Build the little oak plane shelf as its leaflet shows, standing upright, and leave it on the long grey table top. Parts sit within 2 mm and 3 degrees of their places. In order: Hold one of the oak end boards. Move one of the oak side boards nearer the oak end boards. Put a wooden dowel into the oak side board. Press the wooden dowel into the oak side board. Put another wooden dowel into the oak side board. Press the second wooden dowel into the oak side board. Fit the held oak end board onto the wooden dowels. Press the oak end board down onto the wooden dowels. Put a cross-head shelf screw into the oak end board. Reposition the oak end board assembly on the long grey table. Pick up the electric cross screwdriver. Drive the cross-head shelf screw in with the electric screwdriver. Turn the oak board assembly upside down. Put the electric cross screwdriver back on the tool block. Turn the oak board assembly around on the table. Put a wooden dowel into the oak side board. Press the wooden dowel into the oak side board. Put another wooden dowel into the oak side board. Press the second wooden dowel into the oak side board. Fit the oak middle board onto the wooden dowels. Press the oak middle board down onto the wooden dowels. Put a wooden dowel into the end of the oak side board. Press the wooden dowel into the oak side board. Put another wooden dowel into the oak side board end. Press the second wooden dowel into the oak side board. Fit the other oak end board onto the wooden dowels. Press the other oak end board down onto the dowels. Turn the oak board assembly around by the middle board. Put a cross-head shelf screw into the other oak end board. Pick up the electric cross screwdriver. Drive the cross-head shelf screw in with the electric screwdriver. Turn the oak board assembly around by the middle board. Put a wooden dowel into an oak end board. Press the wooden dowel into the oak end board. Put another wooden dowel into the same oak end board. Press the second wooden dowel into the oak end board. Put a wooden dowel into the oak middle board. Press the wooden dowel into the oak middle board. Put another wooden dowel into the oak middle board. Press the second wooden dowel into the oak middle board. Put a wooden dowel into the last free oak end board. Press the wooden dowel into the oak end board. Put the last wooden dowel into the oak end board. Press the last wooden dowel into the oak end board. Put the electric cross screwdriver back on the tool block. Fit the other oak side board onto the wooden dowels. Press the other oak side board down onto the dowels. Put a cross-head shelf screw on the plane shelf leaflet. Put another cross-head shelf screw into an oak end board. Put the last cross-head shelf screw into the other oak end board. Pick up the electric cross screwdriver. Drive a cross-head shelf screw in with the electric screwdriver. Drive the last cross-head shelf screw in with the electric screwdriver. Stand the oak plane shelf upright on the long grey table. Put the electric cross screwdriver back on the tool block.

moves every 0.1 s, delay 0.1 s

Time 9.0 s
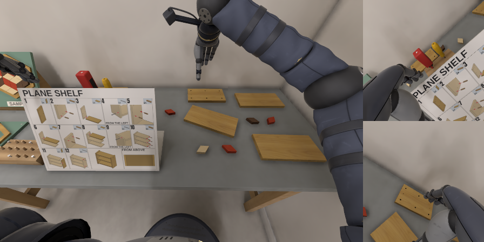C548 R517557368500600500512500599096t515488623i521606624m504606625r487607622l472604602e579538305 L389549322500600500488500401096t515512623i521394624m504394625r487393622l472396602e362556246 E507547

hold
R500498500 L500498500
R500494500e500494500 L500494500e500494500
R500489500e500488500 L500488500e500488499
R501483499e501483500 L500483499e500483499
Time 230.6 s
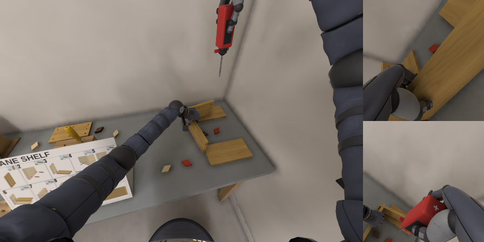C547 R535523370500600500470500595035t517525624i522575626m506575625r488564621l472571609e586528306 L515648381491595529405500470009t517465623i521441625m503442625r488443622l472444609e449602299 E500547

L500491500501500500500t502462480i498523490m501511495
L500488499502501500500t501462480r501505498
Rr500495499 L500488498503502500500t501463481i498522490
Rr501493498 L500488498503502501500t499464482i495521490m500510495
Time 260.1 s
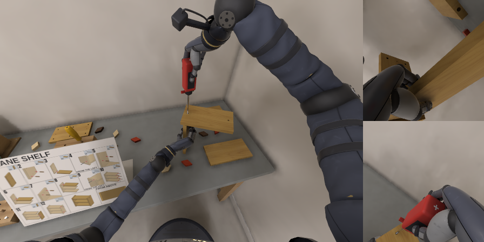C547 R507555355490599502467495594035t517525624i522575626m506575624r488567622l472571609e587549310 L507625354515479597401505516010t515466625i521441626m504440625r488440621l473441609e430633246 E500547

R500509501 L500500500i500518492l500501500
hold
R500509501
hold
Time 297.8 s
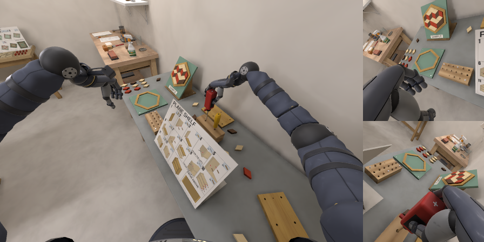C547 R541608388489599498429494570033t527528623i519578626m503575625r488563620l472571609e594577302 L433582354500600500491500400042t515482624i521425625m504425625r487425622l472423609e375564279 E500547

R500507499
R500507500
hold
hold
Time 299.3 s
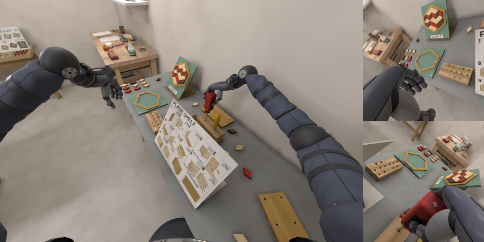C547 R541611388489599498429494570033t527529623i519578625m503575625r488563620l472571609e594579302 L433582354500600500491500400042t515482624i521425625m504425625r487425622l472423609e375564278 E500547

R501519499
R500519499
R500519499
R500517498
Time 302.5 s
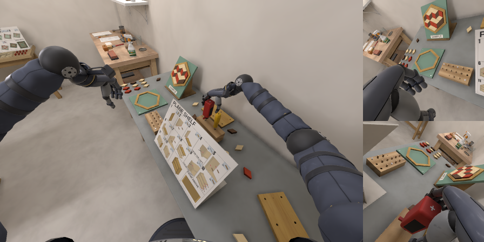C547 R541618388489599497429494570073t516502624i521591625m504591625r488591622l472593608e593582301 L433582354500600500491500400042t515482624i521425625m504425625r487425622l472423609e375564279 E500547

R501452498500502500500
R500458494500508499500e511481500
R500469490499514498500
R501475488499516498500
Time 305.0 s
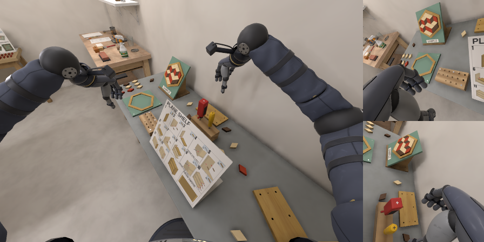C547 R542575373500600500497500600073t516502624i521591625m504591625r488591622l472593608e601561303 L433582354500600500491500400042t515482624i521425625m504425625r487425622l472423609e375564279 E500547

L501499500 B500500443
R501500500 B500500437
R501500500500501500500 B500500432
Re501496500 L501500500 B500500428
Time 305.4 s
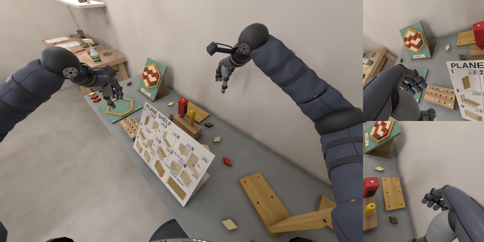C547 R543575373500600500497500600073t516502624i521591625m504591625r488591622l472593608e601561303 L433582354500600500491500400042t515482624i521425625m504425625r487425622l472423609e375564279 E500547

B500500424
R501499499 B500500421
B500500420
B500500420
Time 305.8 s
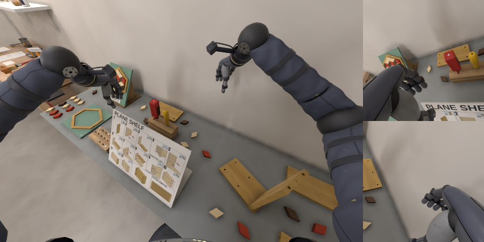C547 R543574373500600500498500600073t516502624i521591625m504591625r488591622l472593608e601559302 L433582354500600500491500400042t515482624i521425625m504425625r487425622l472423609e375564279 E500547

B500500422
B500500424
B500500427
B500500432
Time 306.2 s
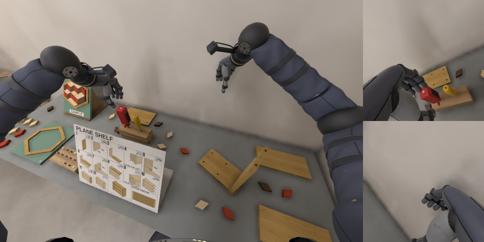C547 R543574373500600500498500600073t516502624i521591625m504591625r488591622l472593608e601559302 L433582354500600500491500400042t515482624i521425625m504425625r487425622l472423609e375564279 E500547

B500500438
B500500445
B500500452
R498500500 B500500460
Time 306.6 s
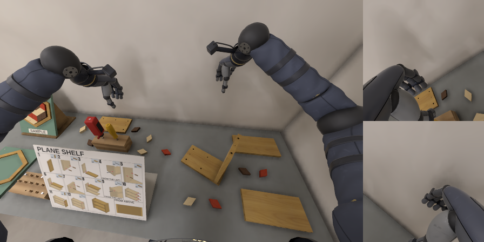C547 R543574373500600500498500600073t516502624i521591625m504591625r488591622l472593608e601560302 L433582354500600500491500400042t515482624i521425625m504425625r487425622l472423609e375564279 E500547

B500500469
L498500499 B500500478
B500500488
R498499500500499500500 L498500499 B498500494
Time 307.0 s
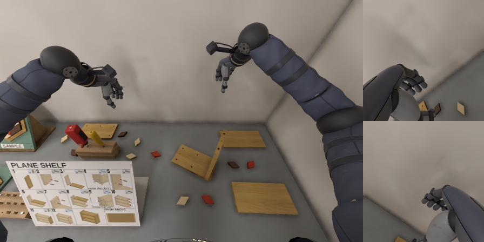C547 R542574373500600500498500600073t516502624i521591625m504591625r488591622l472593608e601560302 L433582354500600500491500400042t515482624i521425625m504425625r487425622l472423609e375564279 E500547

B488500489
B473500476
R502498494 L502497496 B459501463
R504496491 L504495492 B449502454
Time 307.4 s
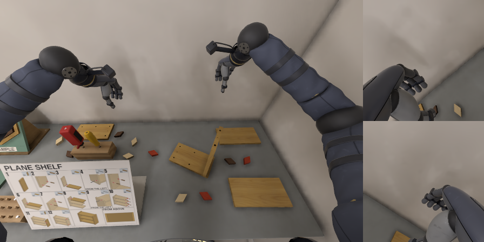C548 R542575373500600499497501600073t516502624i521591625m504591625r488591622l472593608e602559300 L433583353501600499491499400042t515482624i521425625m504425625r487425622l472423609e376563276 E500547

R505496491501501500500 B445502450
L501497495 B446502452
R497500501 B453502458
B465501469
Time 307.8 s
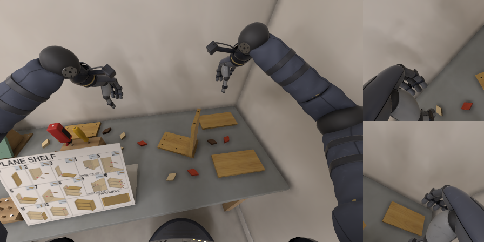C547 R542574374500600501498499600073t516502624i521591625m504591625r488591622l472593608e600560304 L433581354500600501491501400042t515482624i521425625m504425625r487425622l472423609e374564281 E500547

R497503506 B480501483
R497503505 L498502504
hold
R499501503
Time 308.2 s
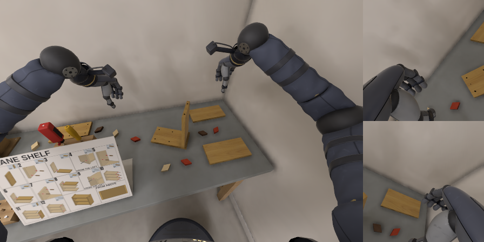C547 R542574373500600501497499600073t516502624i521591625m504591625r488591622l472593608e600560304 L433581354500600500491500400042t515482624i521425625m504425625r487425622l472423609e375564280 E500547

hold
R501498498500499500500
R501499498
hold
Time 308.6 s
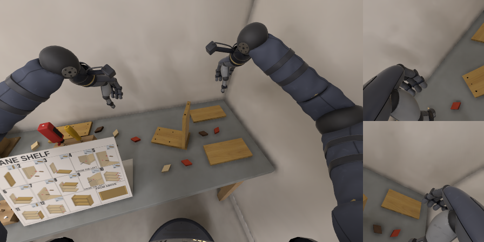C547 R542574373500600500497500600073t516502624i521591625m504591625r488591622l472593608e601559303 L433582354500600500491500400042t515482624i521425625m504425625r487425622l472423609e375564279 E500547

hold
hold
hold
R496501498500506500500t499509500i500492500m500492500r500493500l500488501
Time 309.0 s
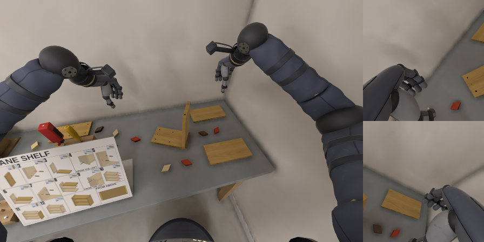C547 R542574373500600500497500600073t516502624i521591625m504591625r488591622l472593608e601560302 L433582354500600500491500400042t515482624i521425625m504425625r487425622l472423609e375564279 E500547

R492503497500512500500t499513500i500488500m500488500r500488500l500485501
R489505497500515500500t500513500i500488500m500488500r500488500l500493501
R488506497500516500500t500506500i500497500m500499500r500494500l500499500
R488506497500517500500t502524496i500488499m500494499r500495500l500498500
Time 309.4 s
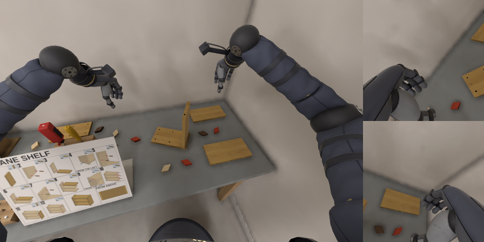C547 R539576372500600500512500599051t515514624i521580625m504580625r488580622l472580609e597560305 L433582354500600500491500400042t515482624i521425625m504425625r487425622l472423609e375564279 E500547

R488506496500518500500t500502500i500496500m500496500r500497500
R488506496500518499500t501517496i500488498m500492499
R488506496500518499500t499491501i500503500m500499500e481493509
R488506496500517500500e483488508
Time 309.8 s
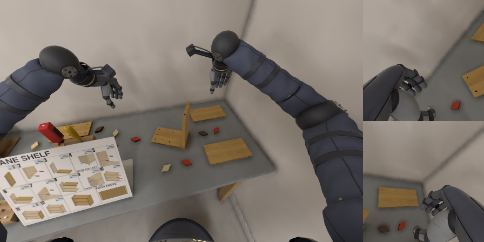C547 R534579371500600500538500593032t516526623i521571625m504575625r488576622l472578609e589560309 L433582354500600500491500400042t515482624i521425625m504425625r487425622l472423609e375564279 E500547

R488506496500517500500t499489502m500502501e484486507
R488506496500518500500e482488507
R488506497500518500500e480488507
R488506497500517500500e480488507
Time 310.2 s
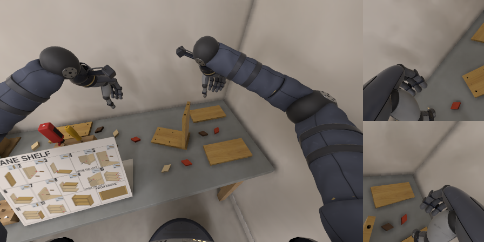C547 R529581369500600500561500579041t515519624i521575625m504576625r488576622l472578609e582555312 L433582354500600500491500400042t515482624i521425625m504425625r487425622l472423609e375564279 E500547

R488505496500517500500e480483505 Le500500500
R488506496499517500500e480479504
R488505496499518500500e478477503
R488506496500518500500e477479502
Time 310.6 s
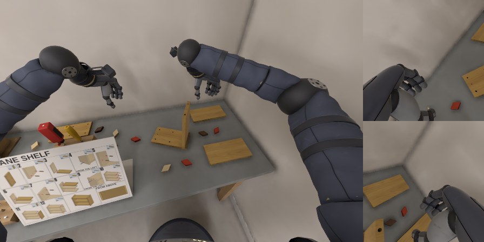C547 R523584368500600500580500560042t515519624i521575625m504576625r488576622l472578609e573548314 L433582354500600500491500400042t515482624i521425625m504425625r487425622l472423609e375564279 E500547

R488506496500517500500e478484501
R488505497500517500500e475486501
R488505497500518500500e474487500
R488506496500518500500e474490499
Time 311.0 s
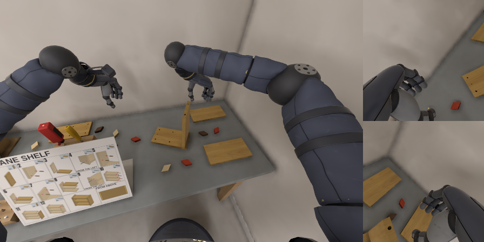C547 R518587366500600500593500536042t515519624i521575625m504576625r488576622l472578609e562540315 L433582354500600500491500400042t515482624i521425625m504425625r487425622l472423609e375564279 E500547

R488506496500517500500e475492498
R488505496500517500500e474494498
R488506496500517500500e474495497
R488506496500517500500e473497497
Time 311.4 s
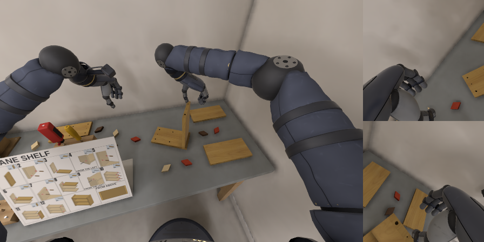C547 R513589365500600500600500509042t515519624i521575625m504576625r488576622l472578609e551536315 L433582354500600500491500400042t515482624i521425625m504425625r487425622l472423609e375563279 E500547

R488505497500517501500e474498496
R490505497500515501500e476498496
R492504497500512500500e481501496
R496501498500507500500e489501498
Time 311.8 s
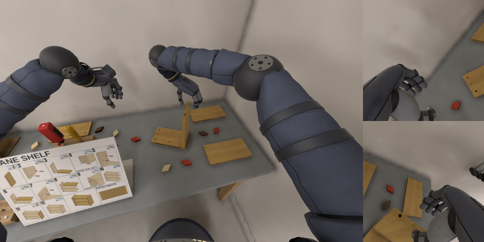C547 R507592363500600500599500484042t515519624i521575625m504576625r488576622l472578609e540535313 L433582354500600500491500400042t515482624i521425625m504425625r487425622l472423609e375564279 E500547

hold
R501500500
hold
hold
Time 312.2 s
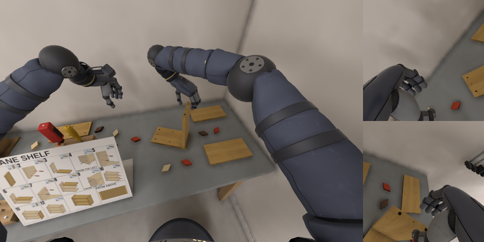C547 R506592363500600500597500478042t515519624i521575625m504576625r488576622l472578609e537535312 L433582354500600500491500400042t515482624i521425625m504425625r487425622l472423609e375563279 E500547

hold
hold
R501501500
hold
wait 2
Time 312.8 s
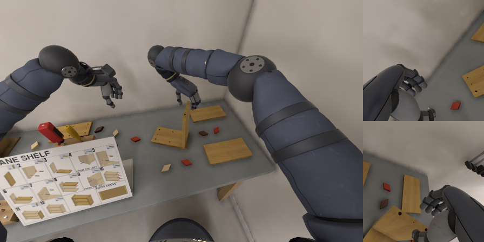C547 R506593363500600500598500478042t515519624i521575625m504576625r488576622l472578609e537535312 L433582354500600500491500400042t515482624i521425625m504425625r487425622l472423609e375563279 E500547

R500510500
R501521501e502517504
R501526501e503524505
R501525500e503522504
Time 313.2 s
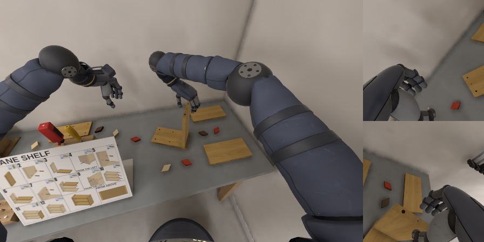C547 R507599363500600500598500478042t515519624i521575625m504576625r488576622l472578609e538539313 L433582354500600500491500400042t515482624i521425625m504425625r487425622l472423609e375564279 E500547

R500524500e501519502
R500520500e500519502
R500511499
R500504499
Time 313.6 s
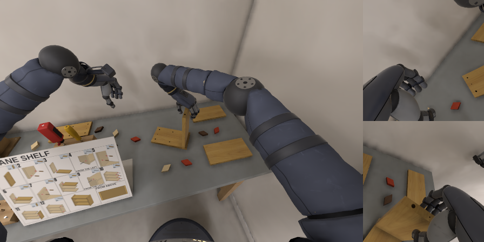C547 R507608363500600500598500478042t515519624i521575625m504576625r488576622l472578609e538548314 L433581354500600500491500400042t515482624i521425625m504425625r487425622l472423609e375563279 E500547

R500500500
hold
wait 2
Rt500506500i500496500m500495500r500495500l500494500
hold
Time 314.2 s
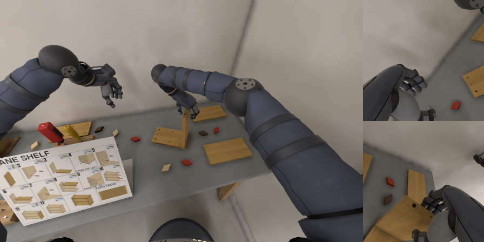C547 R507608363500600500598500478041t515519624i521575625m504575625r488575622l472578609e538549314 L433581354500600500491500400042t515482624i521425625m504425625r487425622l472423609e375563279 E500547

Ri500496500m500495500r500495500l500495500
Rt500504500i500496500m500495500r500495500l500495500
Rt500504500m500495500r500495500l500495500
Ri500496500m500495500r500495500l500495500
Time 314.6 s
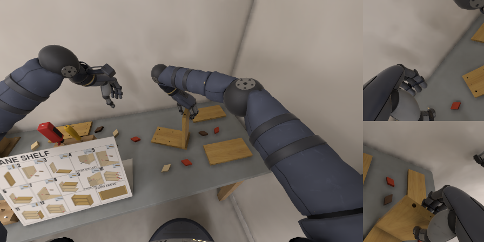C547 R507608363500600500598500478028t515525624i521569625m504568626r488568622l472570609e538549314 L433581354500600500491500400042t515482624i521425625m504425625r487425622l472423609e375563279 E500547

Rt500504500i500496500m500495500r500495500l500495500
Rt500504500m500495500r500495500l500495500
Rt500504500i500496500m500494500r500495500l501495500
Rt500504500i500496500m500494500r500495500l501495500
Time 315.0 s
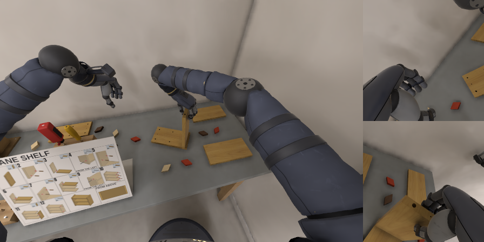C547 R507608363500600500598500478018t515530624i521565625m504562626r488562622l472563609e538549314 L433581354500600500491500400042t515482624i521425625m504425625r487425622l472423609e375563279 E500547

Rt500499500m500494500r500495500l500495500
Rt500499500i500496500m500499499r500495500l500495500
Rr500500499l500495500
Ri500496500r500501499l500495500
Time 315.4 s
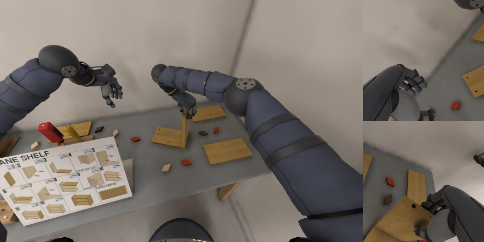C547 R507608363500600500598500478015t515529625i521560625m504558626r488558622l472557609e538549314 L433581354500600500491500400042t515482624i521425625m504425625r487425622l472423609e375563279 E500547

Ri500496500l501500500
Ri500496500l501501500
Rt501512497i500496498m500498499r500499500l500499499
Rt504535485i499484492m501491496r500497499l500497499
Rt508551469i498473486m501486493r501494498l500496499
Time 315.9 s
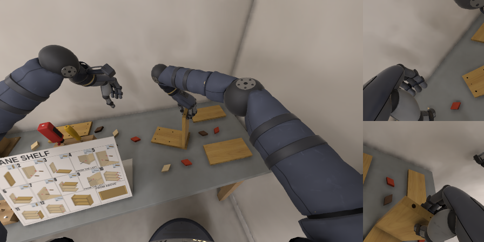C547 R507608363500600500598500478012t515531624i521558625m504558625r488559621l472557609e538549314 L433581354500600500491500400042t515482624i521425625m504425625r487425622l472423609e375563279 E500547

Rt509554463i498470483m501484492r501492497l501495499
Rt509553463i498469483m501483492
Rm501483491l501494498
Ri498469482
Rt508553462l501496499
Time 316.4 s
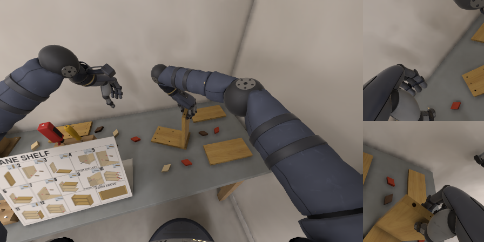C547 R506608363500600500598500479009t516533624i521557625m509557625r488557621l472556609e538549314 L433581354500600500491500400042t515482624i521425625m504425625r487425622l472423609e375563279 E500547

hold
hold
hold
hold
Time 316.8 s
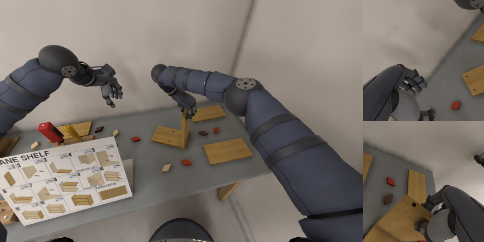C547 R507608363500600500598500478009t516533624i521557625m509557624r488556621l472555609e539549314 L433581354500600500491500400042t515482624i521425625m504425625r487425622l472423609e375563279 E500547

R502499500
Rm496483490l502498499
hold
hold
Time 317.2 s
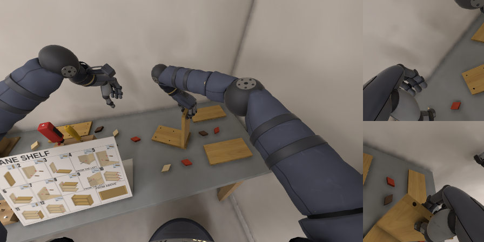C547 R507608363500600500598500478009t516533624i521557625m505557624r488556621l473555609e539549314 L433581354500600500491500400042t515482624i521425625m504425625r487425622l472423609e375563279 E500547

Rm502486493l501497499
hold
hold
R501482500e500486499
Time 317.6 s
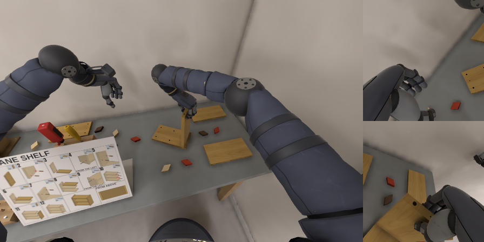C547 R507608363500600500598500478009t517533624i521558625m504557624r488556621l473554609e539549314 L433581354500600500491500400042t515482624i521425625m504425625r487425622l472423609e375563279 E500547

R501465501500499500500e500472497
R501457504500493500500i498467481m501485493l499499500e501469496
R501459508500485501500e504476498
R501474514500478501500e510490500
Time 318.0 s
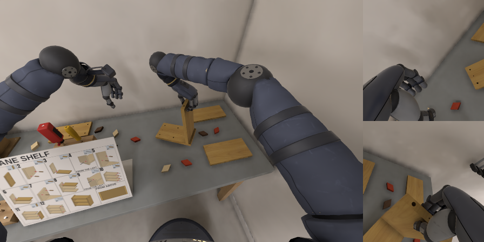C547 R507595364501600500599499486008t518533624i521558625m503556624r488554620l473552608e538540313 L433582354500600500491500400042t515482624i521425625m504425625r487425622l472423609e375563279 E500547

R501490518500473501500m502487493r500497499l500502500e514500503
R501498519500472501500e517505504
R499498519501472501500
R495498516501471501500t505553462l500499500
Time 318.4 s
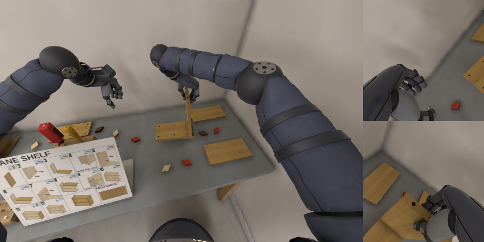C547 R507591372500600499597500526009t518533624i521558625m505556624r488554620l473554608e543539314 L433582354500600500491500400042t515482624i521425625m504425625r487425622l472423609e375564278 E500547

R491497514501471501500e515504502
R489497514501471501500e514504502
R489498514500472501500e512501501
R488498512500472501500e512497500
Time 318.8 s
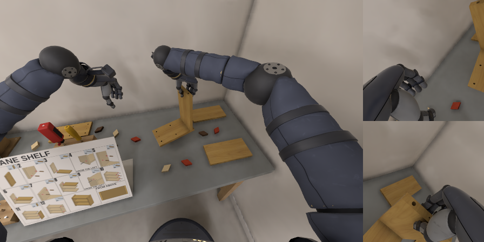C547 R504591379501600499576500565009t518533624i521558625m505556624r488554620l473552608e549540315 L433582354500600500491500400042t515482624i521425625m504425625r487425622l472423609e375564279 E500547

R486498510500471501500e512498500
R483497507501471501500e512499500
R482497504500472501500t504553463m500486493e511501500
R481497502500472501500e511502500
